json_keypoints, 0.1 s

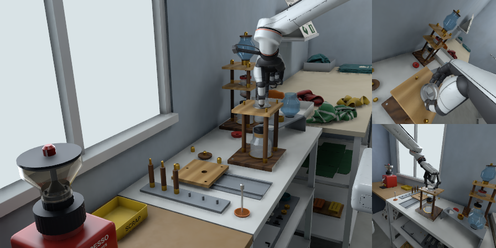R 554 -169 251, 0 0 -100, 29 -96 0, 51, tips 22 29 177, 34 101 178, 9 101 178, -14 61 79, -31 59 72. Base. Camera 121 1099 593, 50 -81 -31, -86 -51 -5
{"arm": {"points": [553.8, -169.1, 371.1, 544.0, -135.2, 251.0, 564.8, -203.2, 251.1], "thumb": [21.9, 28.6, 176.9], "index": [34.1, 101.0, 178.0], "middle": [9.3, 100.9, 177.9], "ring": [-14.2, 61.4, 79.1], "little": [-31.2, 59.3, 72.0]}, "base": [0.0, 0.0, 0.000]}

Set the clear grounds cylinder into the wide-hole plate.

{"arm": {"points": [553.1, -166.7, 392.3, 542.8, -131.3, 272.2, 564.6, -202.4, 272.4], "thumb": [21.9, 26.6, 176.9], "index": [34.0, 102.3, 178.1], "middle": [9.3, 103.9, 177.9], "ring": [-14.5, 61.9, 78.7], "little": [-30.6, 58.8, 72.1]}}
